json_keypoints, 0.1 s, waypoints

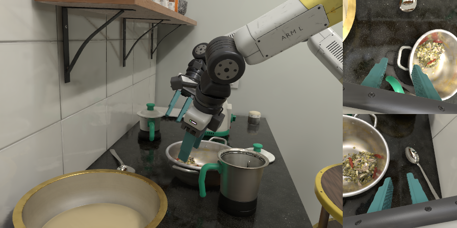R 744 -137 1037, 30 59 -76, 87 16 46, 30. L 654 130 1029, 25 -37 -89, -34 -90 28, 50. Camera 581 834 1307, 17 -95 -26, -98 -19 5
{"right": {"points": [708.9, -207.3, 1127.5, 722.5, -141.0, 1025.2, 766.2, -133.1, 1048.5]}, "left": {"points": [623.6, 174.6, 1136.4, 642.1, 98.5, 1038.9, 665.9, 161.7, 1019.4]}}

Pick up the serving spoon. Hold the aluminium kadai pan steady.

{"right": {"points": [783.7, -145.7, 1089.1, 796.6, -101.3, 975.6, 838.0, -83.9, 998.2]}, "left": {"points": [646.8, 150.4, 1114.1, 659.3, 78.6, 1012.5, 680.6, 142.9, 993.9]}}
